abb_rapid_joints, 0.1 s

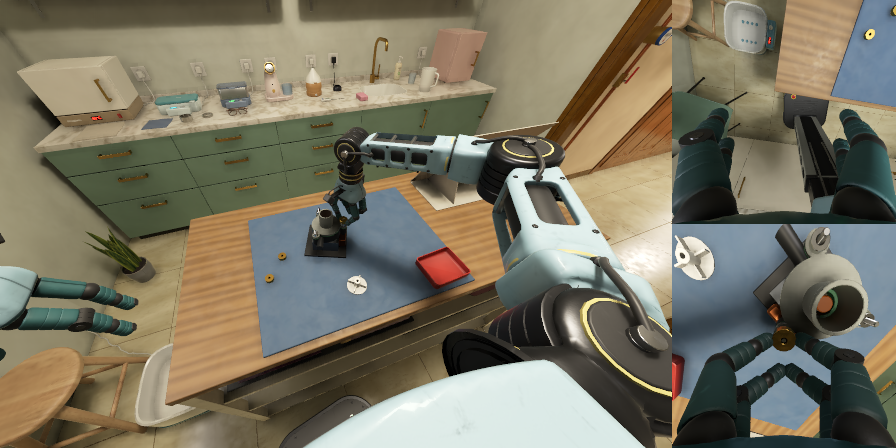R joints 94 53 -102 87 -87 81 -165, 527 -296 116, 1 0 -100, 95 32 1, 18, tips 19 -17 131, 19 17 131, -19 7 127, -19 -5 127. L joints 131 63 -104 126 -62 97 -27, 352 213 296, 0 0 -100, 0 -100 0, 112, tips 19 66 131, 19 -66 131, -19 -66 131, -19 66 131. Torso joints 744. Base. Head -28 47. Camera 125 -38 584, 60 -33 -73, -47 -88 0
T_ROB_R: MoveAbsJ [94.3,53.4,-101.9,87.3,-87.2,81.0,-165.0], vmax, fine, tool0;
T_ROB_R: g_MoveTo 18.2;
T_ROB_R: Set_thumb [18.9,-16.9,130.5];
T_ROB_R: Set_index [18.6,17.5,131.2];
T_ROB_R: Set_middle [-18.6,7.2,127.4];
T_ROB_R: Set_ring [-18.6,-5.0,127.4];
T_ROB_L: MoveAbsJ [130.5,62.8,-104.1,125.8,-62.4,97.5,-27.4], vmax, fine, tool0;
T_ROB_L: g_MoveTo 111.7;
T_ROB_L: Set_thumb [18.6,66.1,131.0];
T_ROB_L: Set_index [18.6,-66.1,131.1];
T_ROB_L: Set_middle [-18.6,-66.1,131.1];
T_ROB_L: Set_ring [-18.6,66.1,131.0];
Set_torso [744.1];
Set_base [0.0,0.0,0.0];
Set_head [-28.3,46.5];

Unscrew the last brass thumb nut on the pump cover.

T_ROB_R: MoveAbsJ [94.3,53.5,-101.9,87.6,-87.2,81.1,-164.7], vmax, fine, tool0;
T_ROB_R: g_MoveTo 4.2;
T_ROB_R: Set_thumb [19.0,-14.9,130.1];
T_ROB_R: Set_index [18.6,13.0,129.7];
T_ROB_R: Set_middle [-18.6,6.8,127.1];
T_ROB_R: Set_ring [-18.6,-3.9,127.2];
Set_base [0.0,-0.1,0.0];
Set_head [-28.2,46.5];
